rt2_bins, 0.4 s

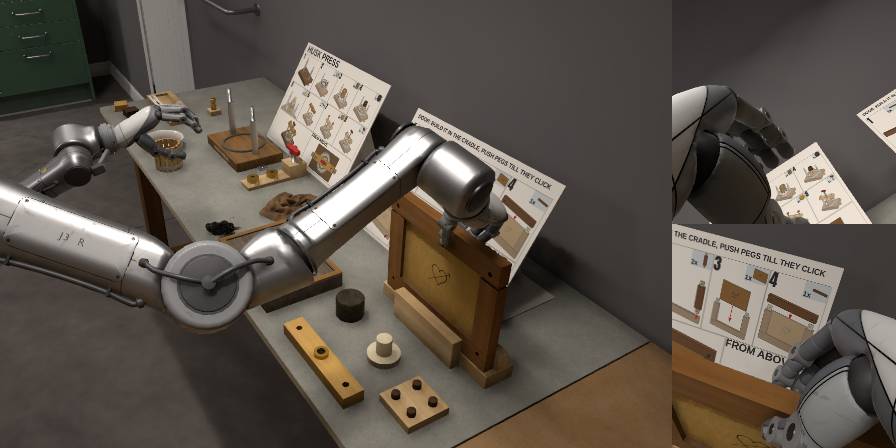R 815 -380 227, -2 43 -90, 100 3 -1, 15, tips 16 34 134, 26 65 135, 7 65 135, -11 65 130. L 572 221 215, 83 -13 -54, -54 8 -84, 54, tips 13 -16 134, 25 -86 135, 6 -86 135, -11 -87 131. Base. Camera 212 -1024 791, 43 73 -53, 86 -51 0

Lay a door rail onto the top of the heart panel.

0 128 128 122 128 128 128 254 127 128 128 128 128 128 128 128 128 128 128 128 128 128 128 128 128 128 123 128 128 128 128 128 128 128 128 128 128 128 128 128 128 128
